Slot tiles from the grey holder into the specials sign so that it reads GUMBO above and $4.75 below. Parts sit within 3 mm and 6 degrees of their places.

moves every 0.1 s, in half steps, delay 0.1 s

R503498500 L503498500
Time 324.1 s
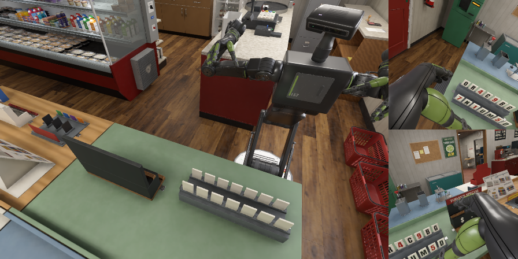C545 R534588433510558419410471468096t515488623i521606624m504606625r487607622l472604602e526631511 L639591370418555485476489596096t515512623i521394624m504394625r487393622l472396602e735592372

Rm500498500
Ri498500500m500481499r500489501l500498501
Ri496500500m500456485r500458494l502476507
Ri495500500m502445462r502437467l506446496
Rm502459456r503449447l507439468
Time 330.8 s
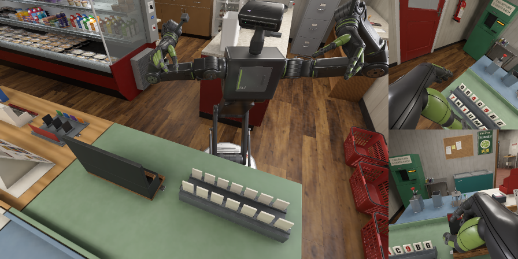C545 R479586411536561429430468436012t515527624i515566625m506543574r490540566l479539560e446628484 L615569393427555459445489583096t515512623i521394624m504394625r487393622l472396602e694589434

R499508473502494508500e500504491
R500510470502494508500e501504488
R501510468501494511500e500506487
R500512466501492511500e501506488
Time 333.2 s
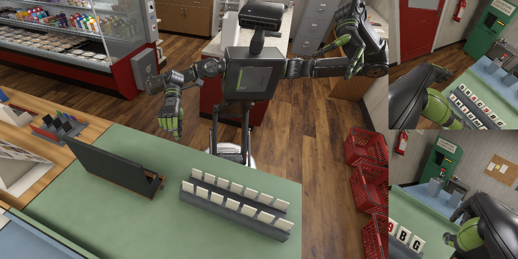C545 R491622358516585450482453414012t515527624i515566625m506543574r490540566l479539560e449632458 L615569393427555459445489583096t515512623i521394624m504394625r487393622l472396602e694589434

R528516471505504497500e510488463
R529514473505504497500e511488462
R529510473504504498500e511484465
R527506474503504501500e511476465
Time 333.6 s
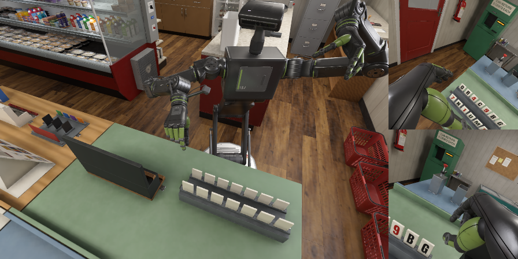C545 R498625351516587453479457412012t515527624i515566625m506543574r490540566l479539560e451629450 L615569393427555459445489583096t515512623i521394624m504394625r487393622l472396602e694589434

R523504476504506503500e508470468
R521504480503506505500e509474470
R519502481501506506500e510472472
R515500481501506506500e511468474
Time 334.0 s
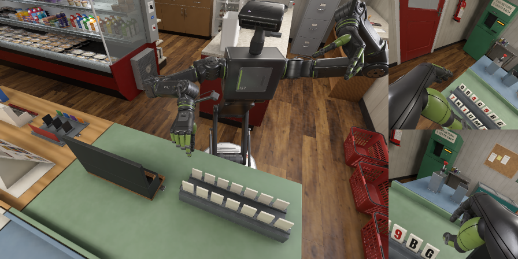C545 R502626346511588454476458413012t515527624i515566625m506543574r490540566l479539560e453623443 L615569393427555459445489583096t515512623i521394624m504394625r487393622l472396602e694589434

R508494482499508507500e510466476
R505494484500508509500e509466479
R501494486500508509500e508468482 Le502502499
R500490487499508510500e509466486
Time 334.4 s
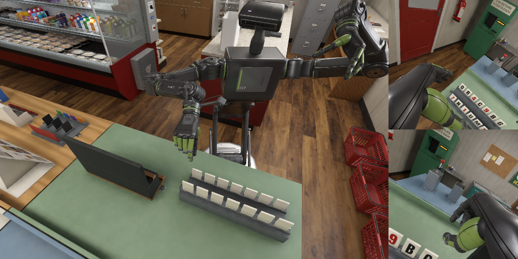C545 R503625342502589454474456414012t515527624i515566625m506543574r490540566l479539560e455616439 L615569393427555459445489583096t515512623i521394624m504394625r487393622l472396602e694589434

R496490488498508508500e508470489
R493486490496510509500e507468492
R489488492496510509500e509472491
R487486493498508508500e508470493
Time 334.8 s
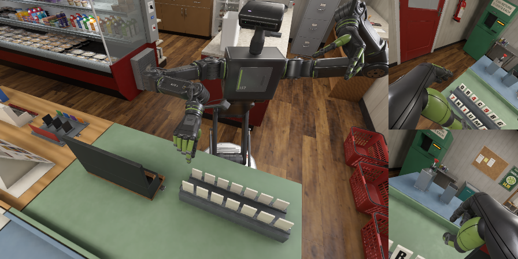C545 R501623339493587452471452417012t515527624i515566625m506543574r490540566l479539560e456609437 L615569393427555459445489583096t515512623i521394624m504394625r487393622l472396602e694589434

R487486493498508508500e505470497
R487486493496508509500e505474497
R486488496497508506500e505480497
R487486498497506506500e504480500
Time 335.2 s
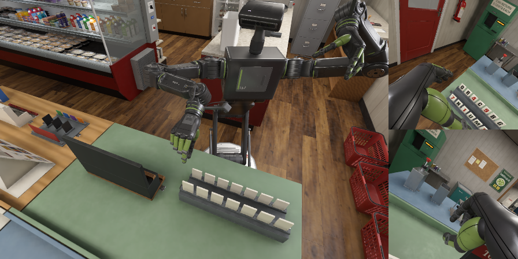C545 R497621337485586451469449420012t515527624i515566625m506543574r490540566l479539560e457603436 L615569393427555459445489583096t515512623i521394624m504394625r487393622l472396602e694589434

R488488499497506506500e504482500
R488488499e504484500
R491490500497504504500e504490498
R494492501e504492498
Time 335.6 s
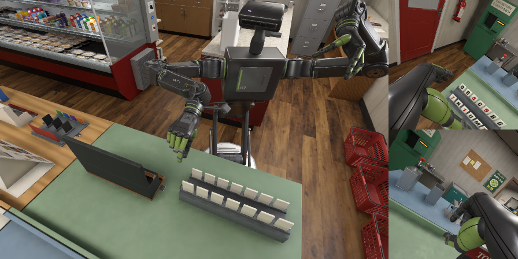C545 R494619337480584450468446422012t515527624i515566625m506543574r490540566l479539560e458600437 L615569393427555459445489583096t515512623i521394624m504394625r487393622l472396602e694589434

R498494501499502503500
hold
hold
hold
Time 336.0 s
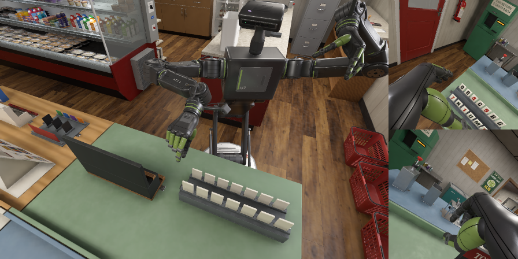C545 R494618336479584450468445423012t515527624i515566625m506543574r490540566l479539560e458599437 L615569393427555459445489583096t515512623i521394624m504394625r487393622l472396602e694589434

R499498503
hold
R501504502 L499504503
R501516502e500518500 L501516502e500518500
R502532504e500534500 L502532504e500534500
R502544504e500544500 L502544504e503544501
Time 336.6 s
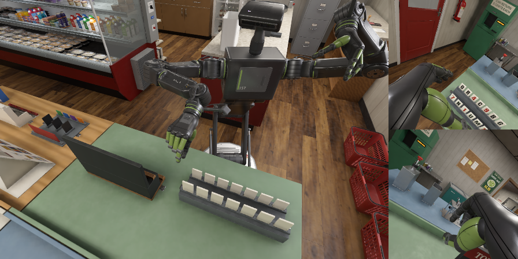C545 R494621336479584450468445423012t515527624i515566625m506543574r490540566l479539560e458603437 L615572393427555459445489583096t515512623i521394624m504394625r487393622l472396602e694593434

R501544502e500542500 L502546504e503544501
R499540503e500540500 L501542502e503542501
R501536502e500538500 L501536502e500538500
R501536502e500538500 L501536502e500538500
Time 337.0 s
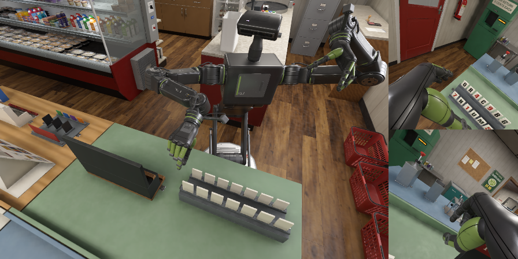C545 R494631337479584450468445423012t515527624i515566625m506543574r490540566l479539560e458612437 L615582393427555459445489583096t515512623i521394624m504394625r487393622l472396602e695602435

R501534502e500538500 L501536502e500538500
R501532502e500538500 L501534502e499538498
R501534502e500538500 L502534504e499538498
R501536502e500538500 L502536504e500538500
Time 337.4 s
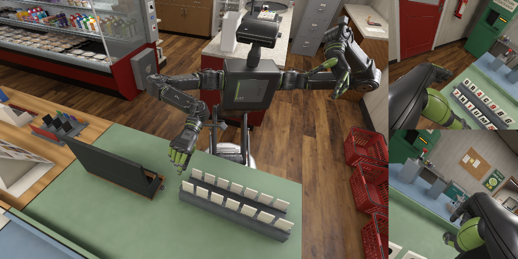C545 R494639336479584450468445423012t515527624i515566625m506543574r490540566l479539560e458621437 L615590393427555459445489583096t515512623i521394624m504394625r487393622l472396602e695610434

R501534502e500538500 L499536503e500538500
R501528502e500536500 L499528503e496534497
R499514503e501524502 L501514502e495522498
hold
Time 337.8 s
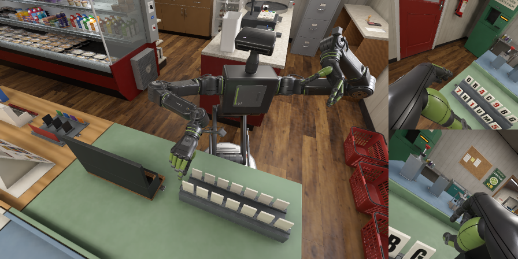C545 R494647336479584450468445423012t515527624i515566625m506543574r490540566l479539560e458628437 L615597393427555459445489583096t515512623i521394624m504394625r487393622l472396602e694617434

R502496504
hold
hold
R501502502
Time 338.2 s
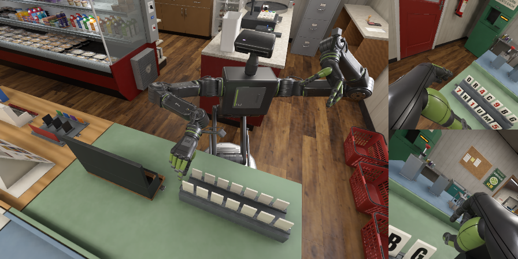C545 R494647337479584450468445423012t515527624i515566625m506543574r490540566l479539560e458628437 L615597393427555459445489583096t515512623i521394624m504394625r487393622l472396602e694617434

R505514502
R513526502
R515536503502500499500
R515540503
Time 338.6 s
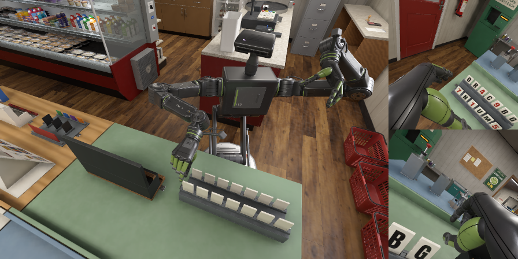C545 R496651337479584450468446422012t515527624i515566625m506543574r490540566l479539560e459629435 L615597393427555459445489583096t515512623i521394624m504394625r487393622l472396602e694617434

R514544504
R509544504500498500500t500502500i500499500
R502542504t500506499i500495499m500500499r500500499l500500499
R499536503t500501500i500499500m500501500r501500500l501500500
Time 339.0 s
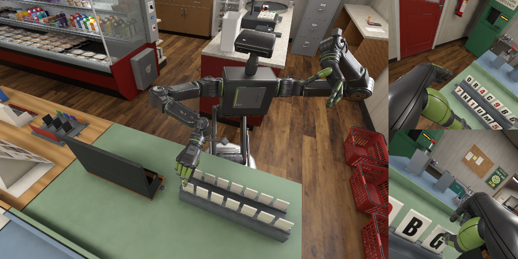C545 R498661337480584450468446422011t515528624i515565626m506543574r490540566l479539560e459633434 L615598393427555459445489583096t515512623i521394624m504394625r487393622l472396602e694617434

R501520502t500504499i500496499m500500499r500500499l500500499
Rt500499500i500501500m500500501r500500501l500500501
Rt500503499i500496499m500500499r500500499l500500499
Rt500502501i500497501m500500501r500500501l500500501
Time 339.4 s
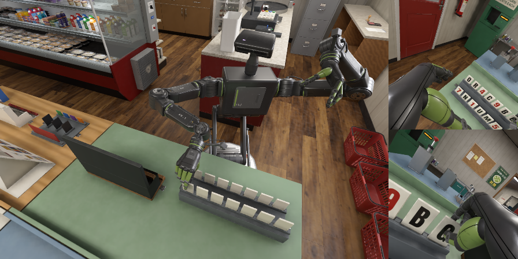C545 R498665337480584450468446422007t515531624i515563625m506543574r490540566l478539559e458634434 L615598393427555459445489583096t515512623i521394624m504394625r487393622l472396602e694617434

Rt500503501
Rt500503501i501497501
Rt500505500i501494500
Rt500506500i501494500r500500499
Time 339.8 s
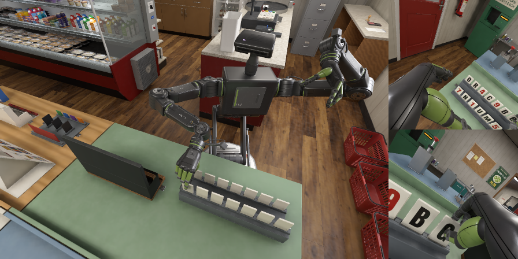C545 R498665337480584450468446422002t515534625i516559626m506543575r490540567l478539560e458634434 L615598393427555459445489583096t515512623i521394624m504394625r487393622l472396602e694617434

Rt500503499i500497499
Rt501508497i501493497m500500498r500500498l501500499
Rt501512495i502489495m500500497r500500497l501500497
R498494501t501514495i502490496m500500497r500500497e504492498
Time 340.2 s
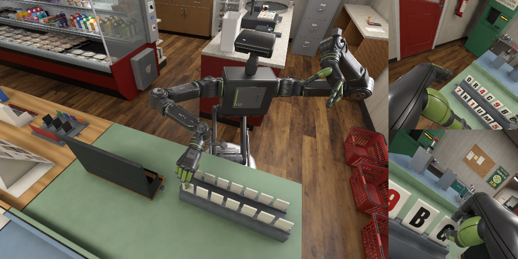C545 R498665337480584450468446422000t515535625i516556625m506543574r490540565l479539559e458634434 L615598393427555459445489583096t515512623i521394624m504394625r487393622l472396602e694617434

R498474501i501491497m500500497r500500497l501500497e503484501
R501448502t501512496m500500497r500500497l501500497e502478504
R501420502m500500497r500500497
R499406503m500500497r500500497l500500498
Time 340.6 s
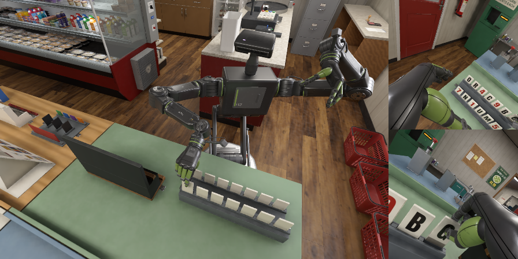C545 R498658337480584450468446422000t515538624i516554625m506543570r490540561l479539555e459630435 L615598393427555459445489583096t515512623i521394624m504394625r487393622l472396602e694617434

R490410507m500500497r500501497l500500498
R478428514500502500500
R452456528497504499500m500500497r500501498l500501498
R428478543496506500500e465510557
